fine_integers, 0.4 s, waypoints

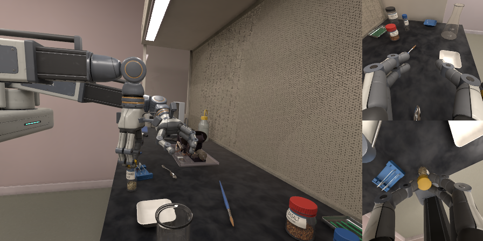R 549 -92 90, 0 1 -100, -29 -96 -1, 16, tips 0 -16 144, 12 18 146, -12 16 146. L 688 -89 126, 31 -84 -45, -94 -33 -5, 48, tips 0 33 146, 12 -32 147, -12 -32 147. Camera 627 -588 268, 11 99 -12, 99 -10 5
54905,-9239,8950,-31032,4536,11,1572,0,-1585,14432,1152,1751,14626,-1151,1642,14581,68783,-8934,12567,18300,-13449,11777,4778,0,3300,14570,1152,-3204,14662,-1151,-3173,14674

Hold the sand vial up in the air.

56096,-9952,13251,-30751,5490,109,114,0,1007,13094,1152,-459,13725,-1152,-365,13746,68784,-8922,12536,18312,-13435,11771,4806,0,3298,14594,1151,-3176,14671,-1152,-3179,14651
